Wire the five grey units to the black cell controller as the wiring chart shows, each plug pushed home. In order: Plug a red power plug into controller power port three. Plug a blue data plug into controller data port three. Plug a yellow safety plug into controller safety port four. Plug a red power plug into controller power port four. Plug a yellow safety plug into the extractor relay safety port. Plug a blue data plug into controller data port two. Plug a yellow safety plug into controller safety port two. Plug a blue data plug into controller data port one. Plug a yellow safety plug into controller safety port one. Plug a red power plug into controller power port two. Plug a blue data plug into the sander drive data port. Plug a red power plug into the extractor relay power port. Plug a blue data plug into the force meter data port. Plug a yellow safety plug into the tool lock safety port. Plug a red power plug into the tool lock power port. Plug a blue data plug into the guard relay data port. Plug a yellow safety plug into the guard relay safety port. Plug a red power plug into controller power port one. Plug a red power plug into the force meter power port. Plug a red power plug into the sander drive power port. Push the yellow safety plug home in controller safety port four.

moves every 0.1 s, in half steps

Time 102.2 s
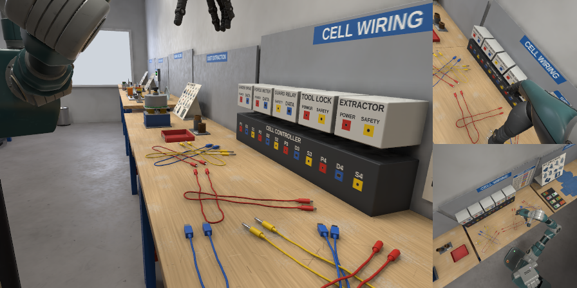C515 R492475424500600500575500566096t515488623i521606624m504606625r487607622l472604602e451482352

R496498501
Rm500498500
Ri498500500m500481499r500489501l500498501
Ri496500500m500456485r500458494l502476507
Ri495500500m502444462r502436467l506446496
Rm502458456r503448447l507438468
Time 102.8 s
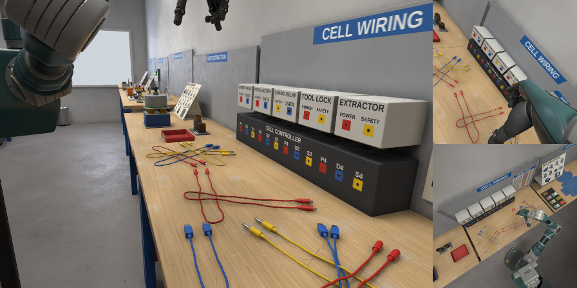C515 R492475424500600500575500566076t515488623i517605624m505553600r488551604l476564606e451482352

Ri498500500m502482468r502476456l504462454
Rm501496486l502488462
Rm500499494l500500484
R498500500i500499500m500500496r500501495l501500494
R511518502497496496500t500506501i499494501m500500497
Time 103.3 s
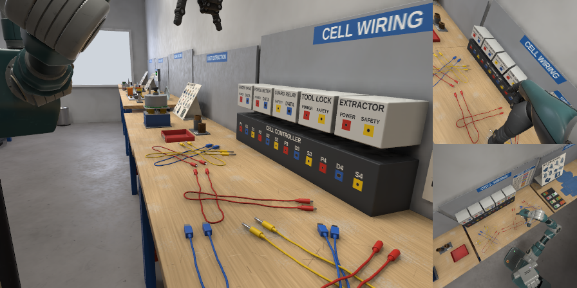C515 R493475424501600500575500566071t515488623i516604624m506544575r490540568l479539560e451482352

R531548504492492491500t500511501i499489501
R550576504487486486500t500512501i500485501r500500499
R562592504484480483500t500513500i500486500
R566598505481478479500t500513500i500487500
R564600505481476475500t500513500i500488500
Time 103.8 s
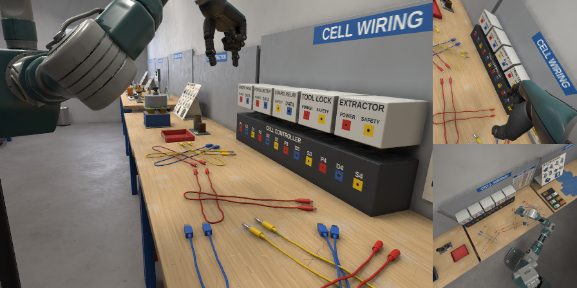C515 R509498424516598487563500578041t515507624i515583625m506544575r490540566l479539559e458500354

R563600508480474471500t500513500i500487500
R564602505481472469500t500512500i500488500e520636539
R564602503481472469500t500510500i500488500
R564602501483474469500t500509500i500495500
R564602501485474466500t500509500i500495500
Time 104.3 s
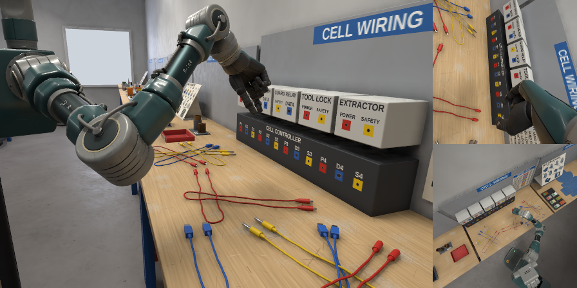C515 R528526424547586480541499591017t515524624i515568625m506544575r490540566l479539559e462533362

R565604499487472466500t500503499i500494499m500500499
R565604499489474467500t501517495i503478494m500500497r500500497l500501498
R565602499494476469500t500502500i500499500m500499500r500500499l500500501
R565604499494476471500t501511497i501492497m500500499r500500499l500500499
R563606497494478473500t502520493i503485493m500500497r500500498l500500498
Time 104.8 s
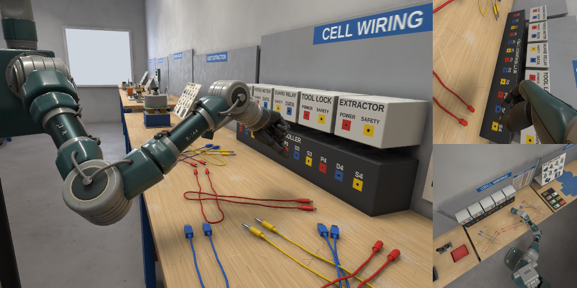C515 R548554424572568487518500598000t516536622i517556623m506543573r490540565l479539559e451555366

R553596497498486478500t500496502i499506502m500500501r500500501l500500501
R538582498500492488500m500500502
R522554500t499489503l500500502
R508520500i498505501
hold
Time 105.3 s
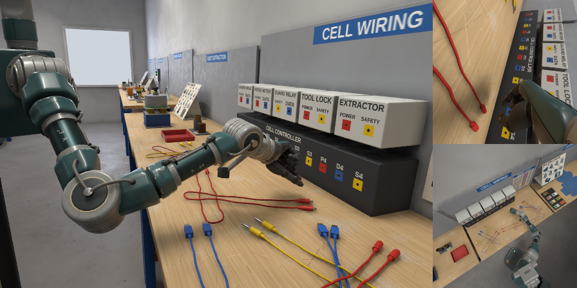C515 R556569424578562490513500599009t515530624i515563626m506544574r490540566l478539559e448561369

hold
Rl501500500
hold
hold
R496494499
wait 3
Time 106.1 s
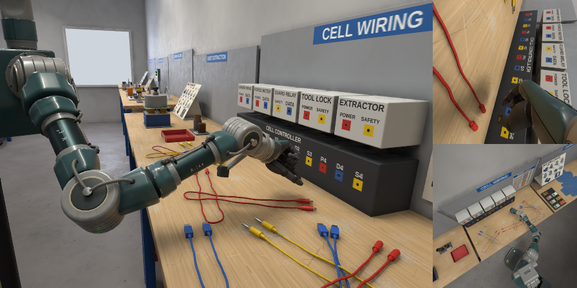C515 R556569423578562490513500599009t515530624i515564626m506544574r490540566l479539559e448560368

R507522496
R519546492502500498500
R517556492
R507552494
R502540498
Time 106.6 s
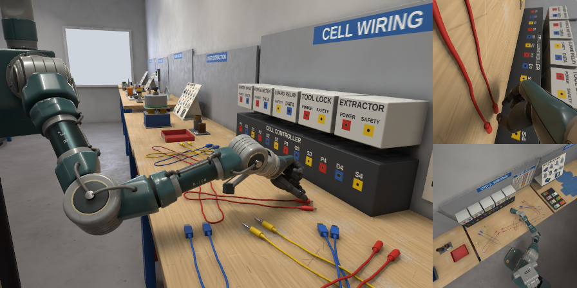C515 R559580422578561491513499599009t515530624i515564626m506544574r490540566l479539559e447563370

R498530500
R498514500
hold
Ri500501500
Rt502499501
hold
R496508501
R496506501i500501500
Rt503498501
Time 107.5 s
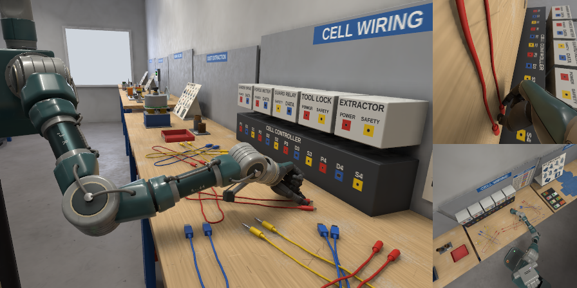C515 R559582422579561491513499599009t514530625i515564625m506544574r490540566l479539559e446564371

Rt503498500
Rt504498500
hold
Rt503502500i500499500
Rt502504500i501496500
hold
Rt501505500i500495500
Rt501505500i501494500
Ri501493500
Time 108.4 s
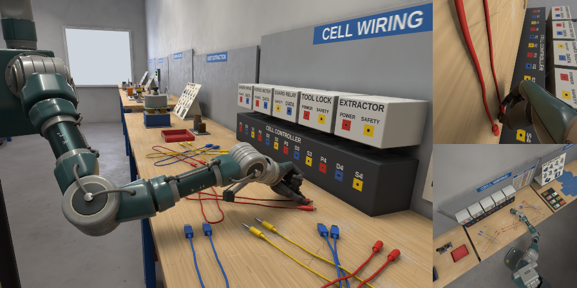C515 R559582422579561491513498599004t514534624i515562626m506544574r490540566l479539559e446564371

Rt501505500i501492499
Rt501500500i501491499
Rt501506498i502489497
Rt503517493i504478491m500500497r500500498l500500498
Rt504528487i506469484r500500497
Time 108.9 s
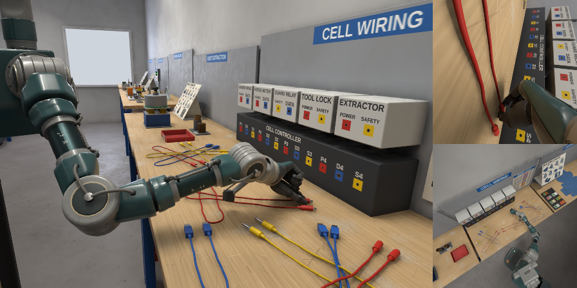C515 R559582422579561491513498599000t515536624i515559627m506544574r490540566l479539559e446564371

Rt504529486i507467483m500500497l501500497
Rm500500497r500500497
Rm500500497r500500497l501501497
Rt504527487m500500497
Rm500500497r500500497l500500498
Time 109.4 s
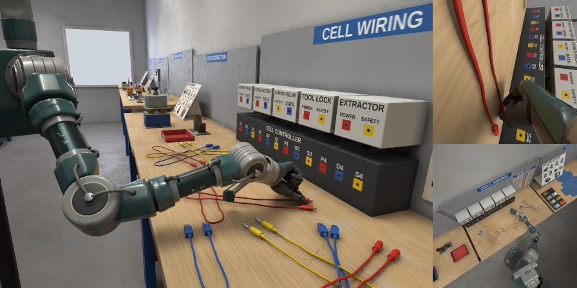C515 R559582422579561491513498599000t514538623i516559626m506544569r490540561l479540555e446564371

Rm500500497l500500498
R496502501m500500497r500501497l500500498
R494478509498498502500
R487454527498496502500m500500497r500501498l500501498e515492503
R478444562500490500500t504525489i506470485r500501498
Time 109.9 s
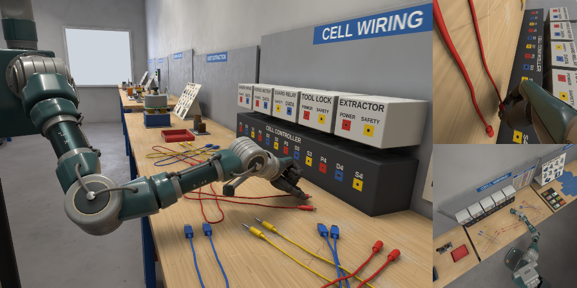C515 R559578424578562492511499599000t514538623i516559626m507544565r490541558l479540552e448563371

R468456592500482500500t502517494i504478491m500501498
R466470605500476500500t502512496i503483494m500501498l500501499
R465480607500474500500t502514495i503481493m500501499r499501499
R465482607500474500500
R463482608500472500500t503518493i504479491r499501500e526504548
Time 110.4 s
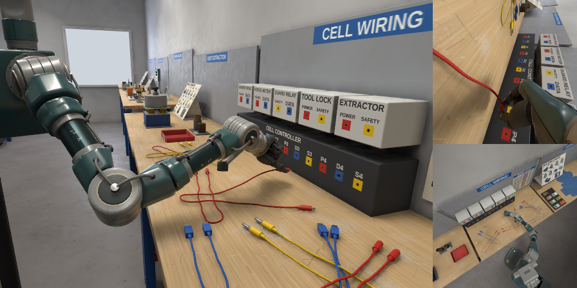C515 R550571452578562508491499600000t515536624i516558626m507545562r490542556l478542551e455562379

R465482607500472498500t503522492i504476490r500501500
R469484608502474500500t503524490i503473488
R485486609502476500500t506527488i499472485
R503490605500478500500t510529486i502469483
R528496578500486500500i505469484
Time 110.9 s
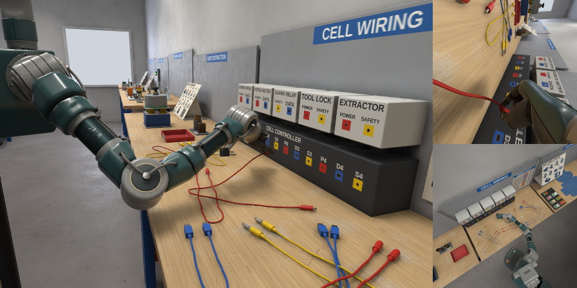C515 R546568482574562525468499595000t510537623i517557626m507545562r490543556l478542551e464562396

R544502546
R530504518t512529487
R509500504
Rt512526489i505473487
Rt510519493i503481492
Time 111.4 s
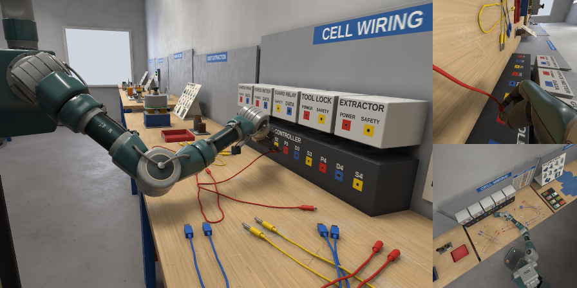C515 R553568489574562527466499594000t513536624i516557626m507545562r490543556l478542551e468559405

Rt508515495i502486495
Rt502515495
Rt498515495
hold
hold
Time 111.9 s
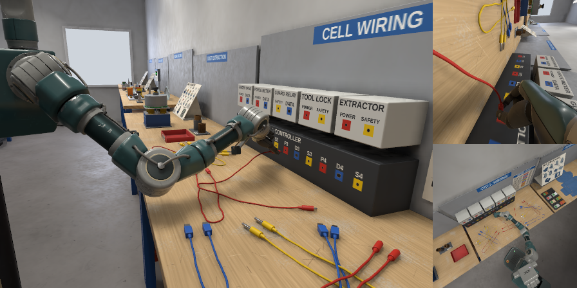C515 R553568489574562527466499594001t519536624i516557626m507545562r490543556l478542551e468559405

hold
hold
hold
hold
R502496500501492496500
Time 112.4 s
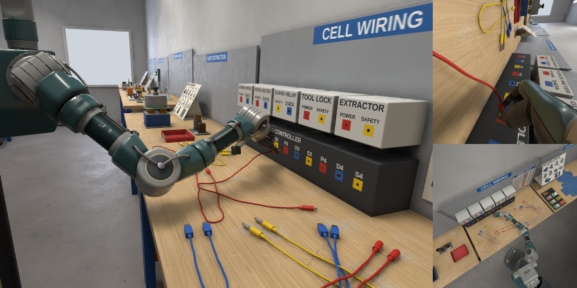C515 R553568489574562527466499594001t518536624i516557626m507545562r490543556l478542551e468559405

R506496499503484493500t498515495
R510496498503480493500
R508496498503482495500
R502496500502490498500
hold
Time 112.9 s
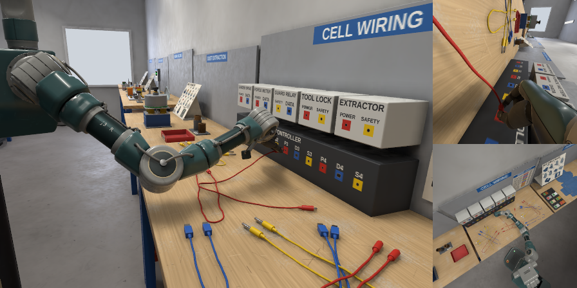C515 R555568489572558539453499588001t516535624i516558626m507545562r490543556l478542551e469558406

hold
hold
R498498500
hold
hold
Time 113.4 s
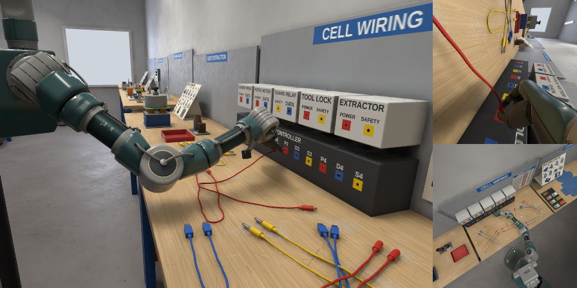C515 R555568489572558539453499588001t516535624i516558626m507545562r490543556l478542551e469557406

R496498501500504500500
R496498501498508502500
R496500501498510502500
R498498500498510502500
R498500500498510502500
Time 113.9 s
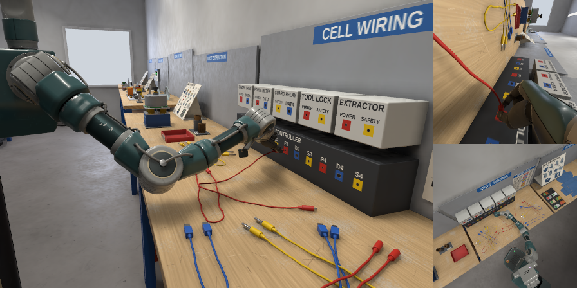C515 R555568489573560533459499591001t516535624i516558626m507545562r490543556l478542551e469558405

hold
R498500502500504500500
R503498504
R505498505t500516494
R507498503
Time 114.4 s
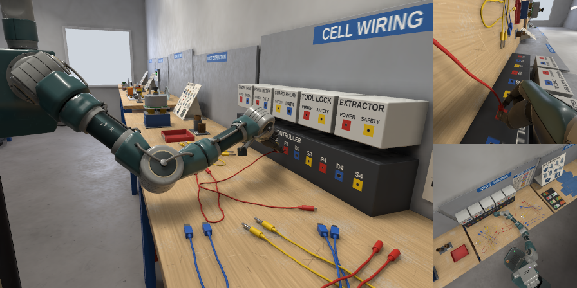C515 R556568489574560531463499593001t516536624i516558626m507545562r490543556l478542551e469558407

hold
R502498500t499517494i503483494
Rt500519493i504480492
Rt500522491i504477490
R500498502t502525489i504474488
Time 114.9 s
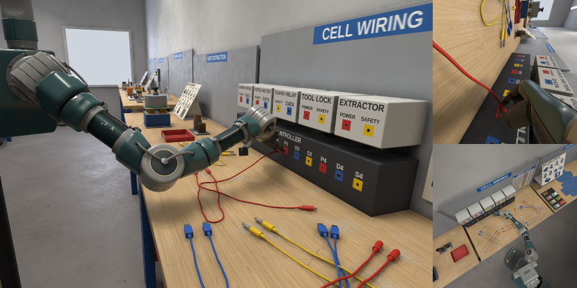C515 R557568489574560531463499593000t515536624i519557626m507545562r490543556l478542551e469557407

R500498502t503528488i502472486
R503498504t504530486i503469484
R507498503t505530486
R509498504
R511498504
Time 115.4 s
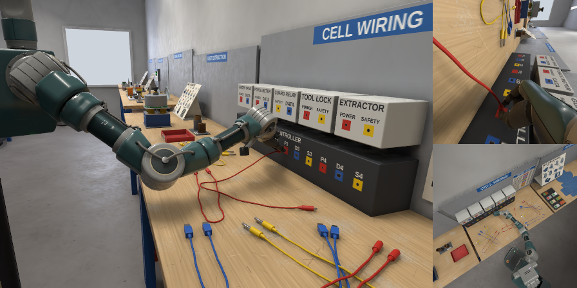C515 R558568489574560531462499593000t514537624i517557626m507545562r490543556l478542551e470557408

R511498504
R513500503
R509500504
hold
hold
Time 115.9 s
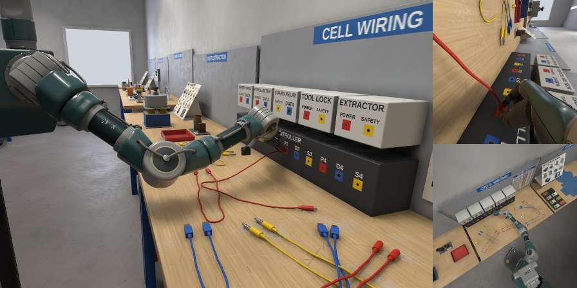C515 R559568490574560531462499593000t515537624i517557626m507545562r490543556l478542551e471556409

hold
hold
R502500500t504525489i504473487
R498500500t501511496i501488496
R496500501t500499500i500501500
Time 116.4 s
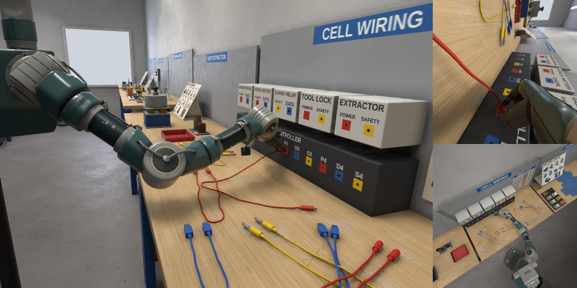C515 R559568490574560531462499593000t514537624i517558626m507545562r490543556l478542551e470556409

Rt500499500
Rt500499500i500502500
R494494499t501498500i500502500
R476478493t501496500i500504500m500500501
R456464483t501491500i499507499m500500502r500499502l500499501
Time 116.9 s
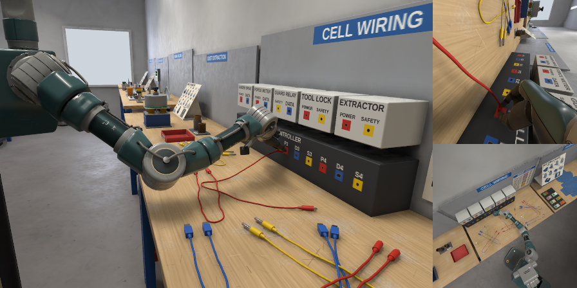C515 R557567490574560531462499593005t515533624i517561626m507545562r490543556l478542551e470557407

R431462473t501494500m500498507r500498506l501498505
R416474468t500497500i499503499m500498508r500498505l500498504e471520439
R418486470m500499508r500497505l501499506
R434496477r500498503
R463500487r500499503l501500504
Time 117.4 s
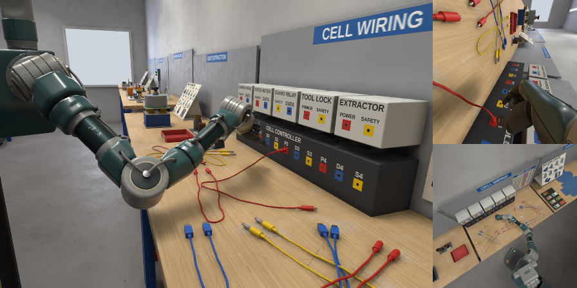C515 R538561482574560531462499593013t515528624i516567625m507543572r490539563l479539557e463561392

R487500497m499500502l500500502
Rr500501502
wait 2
Ri499500500
Rr500500501
R496500501
hold
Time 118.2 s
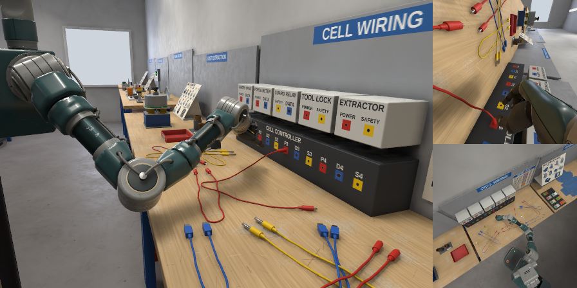C515 R536561482574560531462499593013t515528624i515567625m506543574r490540566l478539559e462561391

hold
hold
B499498501
B497494504
R498498498 B493487509
B489479515
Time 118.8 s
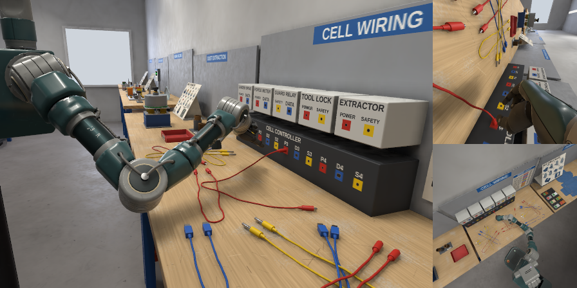C515 R536561481573560532461499592013t515528624i515567625m506543574r490540566l478539559e463561389

B485472519
B483467523
B480462527
B478457530
B476453532
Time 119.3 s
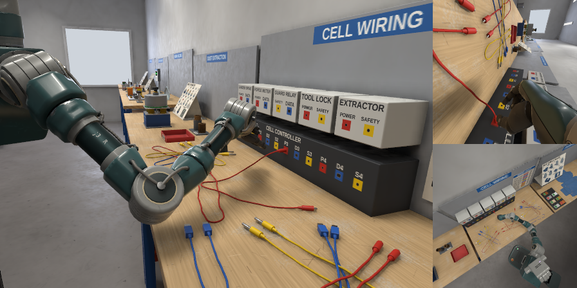C515 R537561476570560539452499588013t515528624i515567625m506543574r490540566l478539559e473561378

B475450534
B475448536
B474447537
B474448536
B475449535
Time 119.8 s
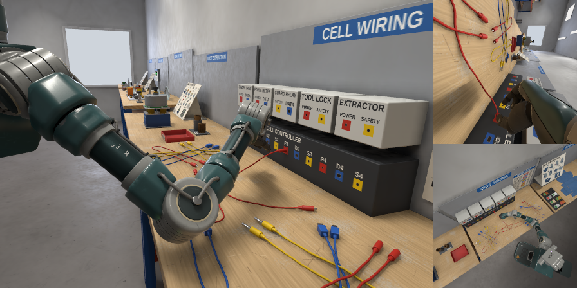C515 R540561469564560548440499580013t515528624i515567625m506543574r490540566l478539559e489561363

B476451534
B477454533
B478458530
B480463526
B483468522
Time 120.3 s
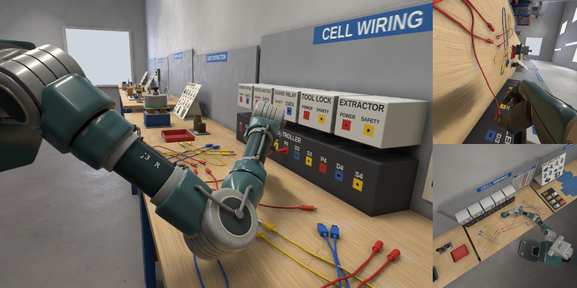C515 R542561464558560555432499573013t515528624i515567625m506543574r490540566l478539559e505561353

B487474518
B490480514
B493487509
hold
hold
